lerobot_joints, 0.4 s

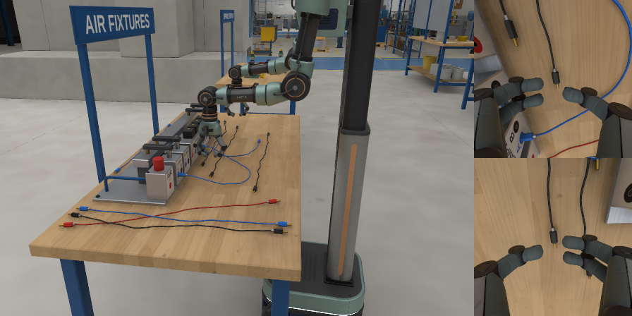R joints 10 17 70 17 -81 -11, 462 -373 61, 0 0 -100, 100 10 0, 23, tips 0 -21 129, 12 19 130, -12 20 131. L joints 2 0 84 1 -86 -9, 425 240 63, 0 0 -100, -99 16 0, 23, tips 0 21 129, 12 -19 130, -12 -19 130. Torso joints 932. Base. Camera 26 1522 584, 21 -91 -37, -98 -22 -1
{"right_j1.pos": 10.5, "right_j2.pos": 17.1, "right_j3.pos": 69.7, "right_j4.pos": 17.0, "right_j5.pos": -81.1, "right_j6.pos": -11.4, "right_grip.pos": 18, "right_thumb_x.pos": 0.0, "right_thumb_y.pos": -20.9, "right_thumb_z.pos": 129.2, "right_index_x.pos": 11.5, "right_index_y.pos": 19.2, "right_index_z.pos": 130.3, "right_middle_x.pos": -11.5, "right_middle_y.pos": 19.9, "right_middle_z.pos": 130.5, "left_j1.pos": 1.7, "left_j2.pos": 0.5, "left_j3.pos": 84.3, "left_j4.pos": 0.6, "left_j5.pos": -85.8, "left_j6.pos": -9.2, "left_grip.pos": 18, "left_thumb_x.pos": 0.0, "left_thumb_y.pos": 20.7, "left_thumb_z.pos": 129.4, "left_index_x.pos": 11.5, "left_index_y.pos": -19.5, "left_index_z.pos": 130.5, "left_middle_x.pos": -11.5, "left_middle_y.pos": -19.3, "left_middle_z.pos": 130.3, "t1.pos": 932.1, "forward.pos": 0.0, "left.pos": 0.0, "turn_left.pos": 0.0}

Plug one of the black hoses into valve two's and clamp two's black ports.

{"right_j1.pos": 10.8, "right_j2.pos": 17.8, "right_j3.pos": 68.9, "right_j4.pos": 17.8, "right_j5.pos": -80.7, "right_j6.pos": -8.9, "right_grip.pos": 18, "right_thumb_x.pos": 0.0, "right_thumb_y.pos": -20.0, "right_thumb_z.pos": 129.4, "right_index_x.pos": 11.5, "right_index_y.pos": 19.0, "right_index_z.pos": 130.4, "right_middle_x.pos": -11.5, "right_middle_y.pos": 19.7, "right_middle_z.pos": 130.2, "left_j1.pos": 0.9, "left_j2.pos": 1.0, "left_j3.pos": 84.7, "left_j4.pos": 1.1, "left_j5.pos": -85.4, "left_j6.pos": 2.4, "left_grip.pos": 18, "left_thumb_x.pos": 0.0, "left_thumb_y.pos": 21.1, "left_thumb_z.pos": 129.4, "left_index_x.pos": 11.5, "left_index_y.pos": -19.3, "left_index_z.pos": 130.5, "left_middle_x.pos": -11.5, "left_middle_y.pos": -19.2, "left_middle_z.pos": 130.4, "t1.pos": 932.1, "forward.pos": 0.0, "left.pos": -0.1, "turn_left.pos": 0.0}
